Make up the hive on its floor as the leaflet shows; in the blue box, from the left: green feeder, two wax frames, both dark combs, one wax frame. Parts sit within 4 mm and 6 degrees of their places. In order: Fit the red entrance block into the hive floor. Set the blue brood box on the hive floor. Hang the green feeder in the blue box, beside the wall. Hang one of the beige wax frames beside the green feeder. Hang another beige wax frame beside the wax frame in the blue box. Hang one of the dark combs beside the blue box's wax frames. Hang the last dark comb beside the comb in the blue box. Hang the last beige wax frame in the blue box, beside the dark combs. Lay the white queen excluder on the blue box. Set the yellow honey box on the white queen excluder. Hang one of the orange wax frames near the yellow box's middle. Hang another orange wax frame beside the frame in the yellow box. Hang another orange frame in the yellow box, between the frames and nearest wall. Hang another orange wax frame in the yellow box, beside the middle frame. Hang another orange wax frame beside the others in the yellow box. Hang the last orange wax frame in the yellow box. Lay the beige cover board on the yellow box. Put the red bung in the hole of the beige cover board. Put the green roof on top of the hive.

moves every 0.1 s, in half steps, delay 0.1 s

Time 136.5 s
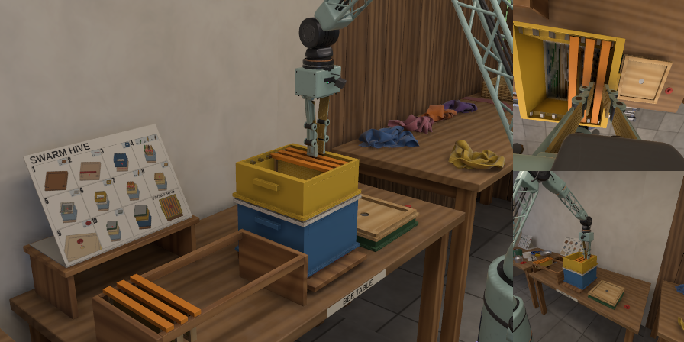C519 R542627679500600501567500574025e604474605

R483470476
R459472445
R438484420
R430490409
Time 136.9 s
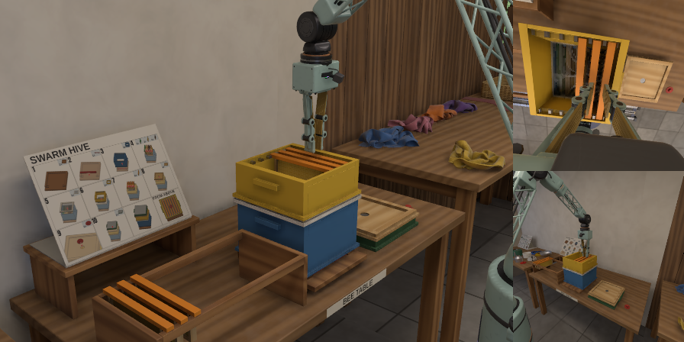C519 R539622674500600501567500574025e605472601

R428494406
R426496405497500501500
R428498406
R428500406
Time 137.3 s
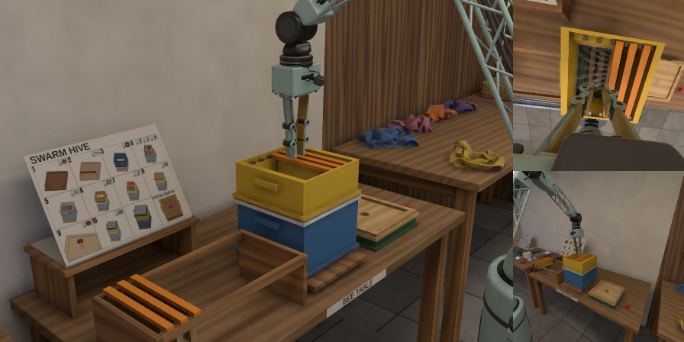C519 R524621655501600502567498574025e599471591

R428504406
R426506405
R426510405
R426514405
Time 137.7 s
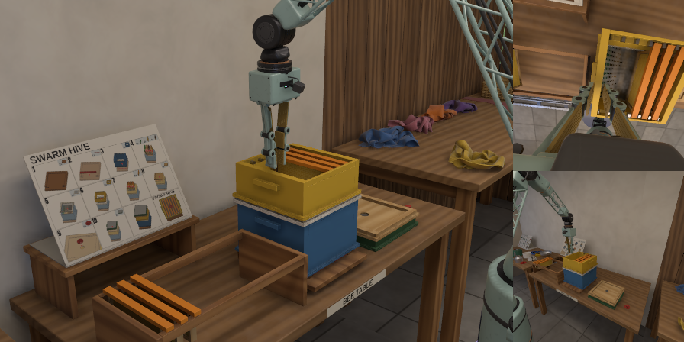C519 R511621638501600502568498574025e592471583

R428518406
R429522406
R429524406
R428528408
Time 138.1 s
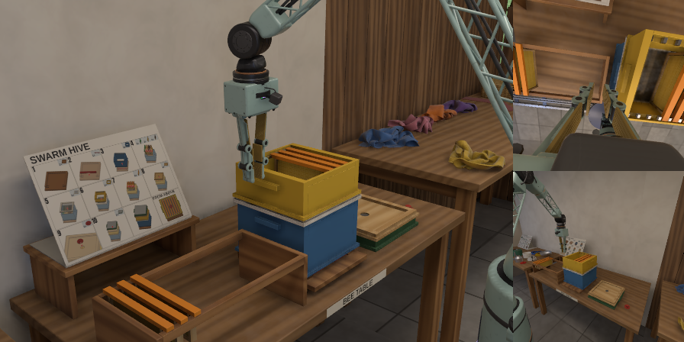C519 R494625616502600502568498574025e583474576

R428532408
R430536409
R430542409
R431544412
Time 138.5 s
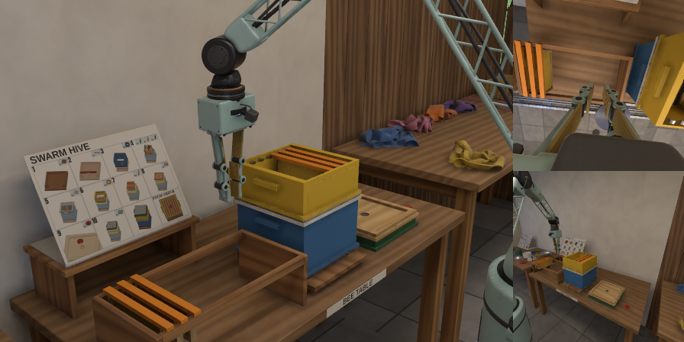C519 R480631597502600501568498574025e572479568

R433548413
R434550415
R434556415
R435560416
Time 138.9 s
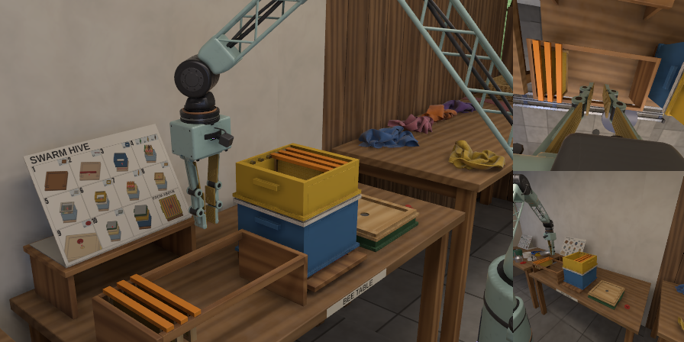C519 R466640579502600501568498574025e559486561

R436562419
R437564422
R442562429
R453558439
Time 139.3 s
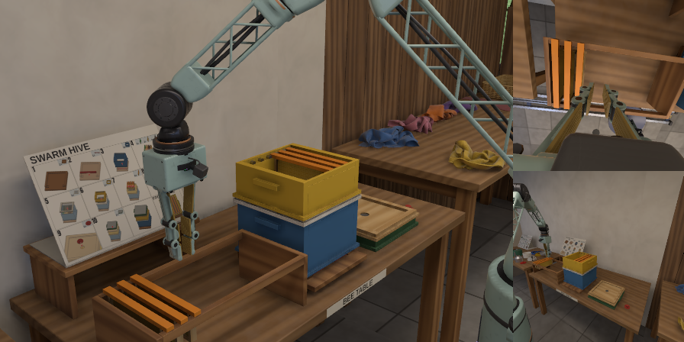C519 R453652562502600501568498574025e545497553

R465544455
R476532469
R486518484
hold
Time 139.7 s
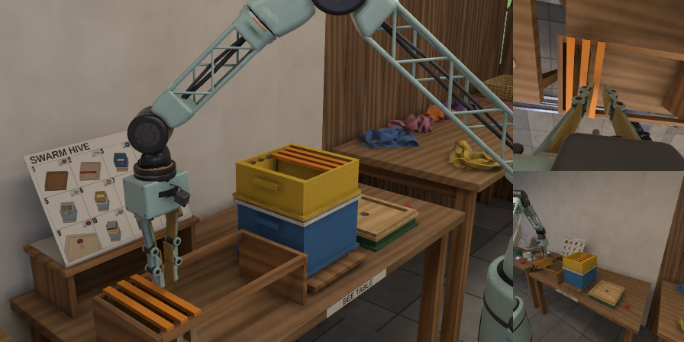C519 R446662552502600501567498574025e537505548

hold
hold
hold
hold
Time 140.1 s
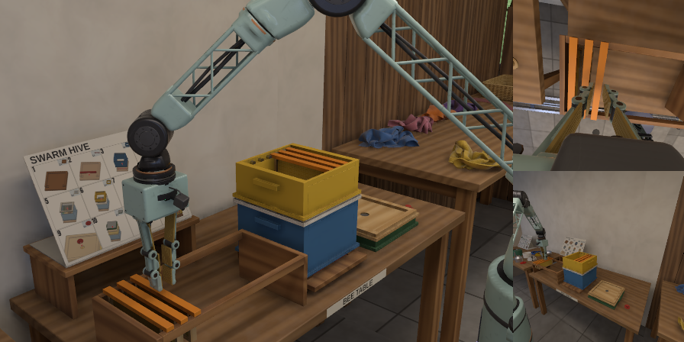C519 R445663551500600500567499574025e537505548

R499500502
hold
hold
hold
R500518500
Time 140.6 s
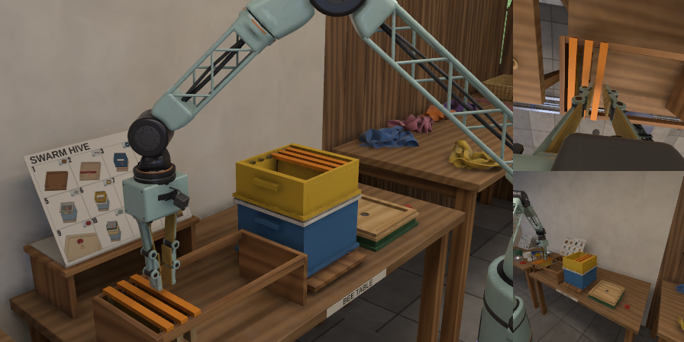C519 R445663551500600500567500574025e537505548

R500536500
R500542500
R500532500
R500516500
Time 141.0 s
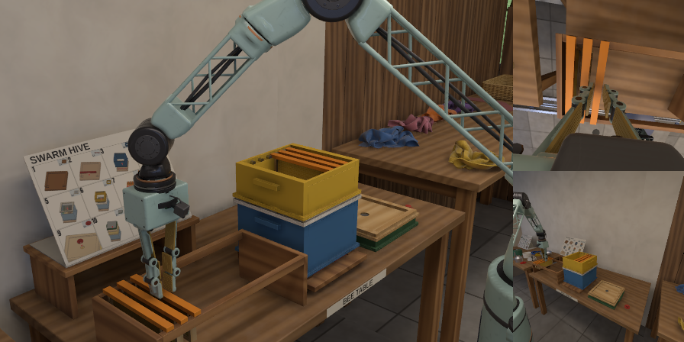C519 R445669551501600500567500574025e534508548

R500506500
hold
R500502500500500500475
hold
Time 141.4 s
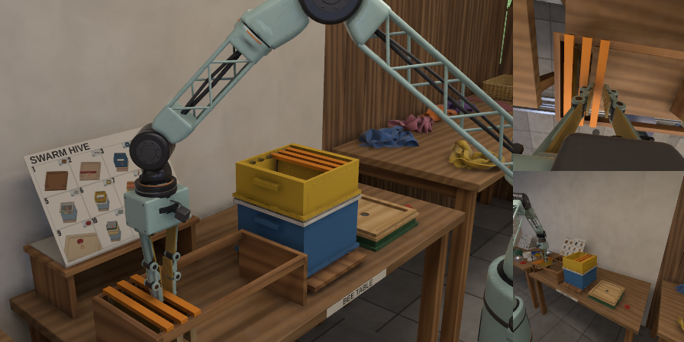C519 R445670551500600500567500574025e534508548

hold
hold
hold
hold
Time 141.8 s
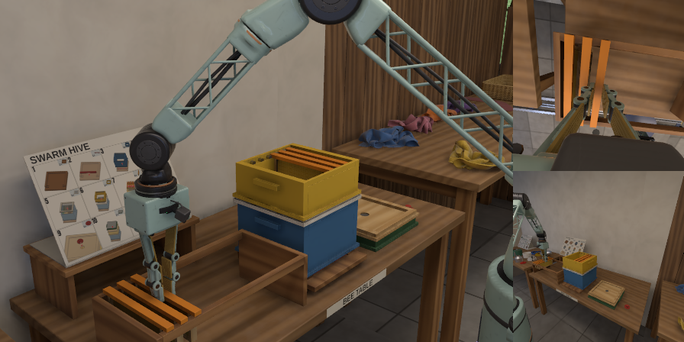C519 R445670551500600500567500574019e534508548

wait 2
R500484500
R500462500
R500430500
R502412501
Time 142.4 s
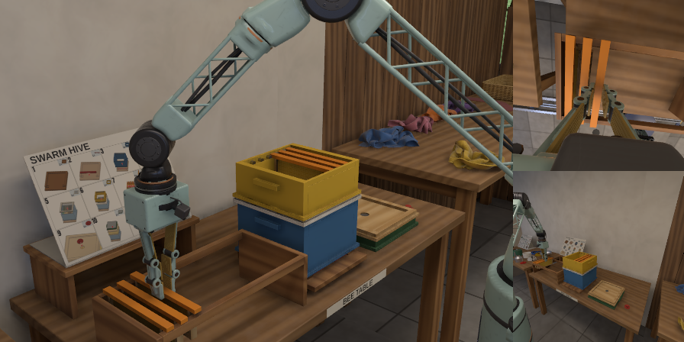C519 R445667551500600500567500574019e535507548

R510404512
R521410529
R539428554
R554444574
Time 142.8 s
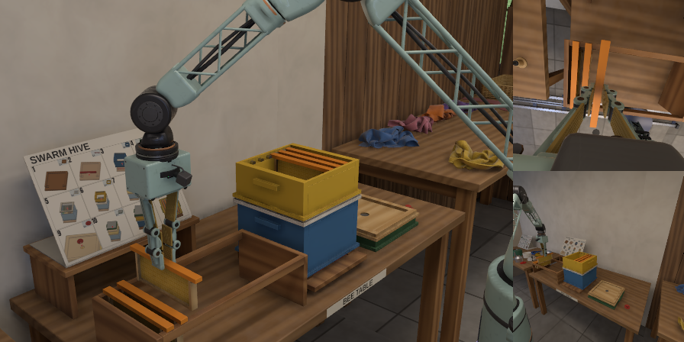C519 R447649554499600500567500574019e545497549

R560452583
R562452584
R562452584
R562454584
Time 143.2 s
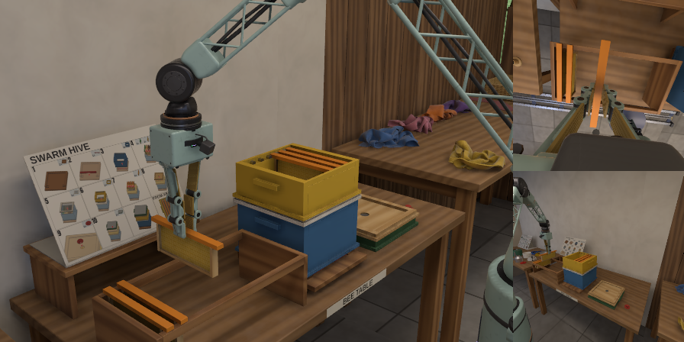C519 R458638570498600499567502574019e557487557

R562454584
R559454585
R561454586
R561456586
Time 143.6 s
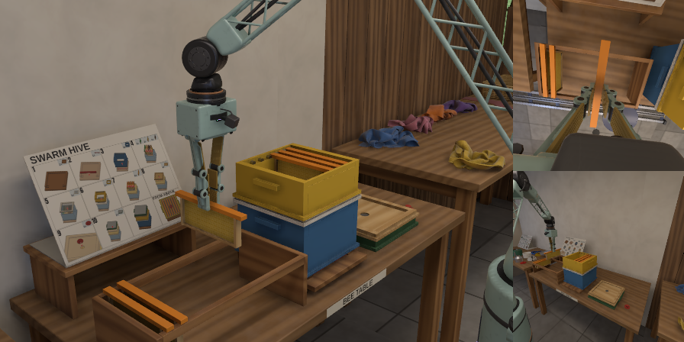C519 R471628587499600499567502574019e569480564

R562456584
R564458585
R561456586
R561458586
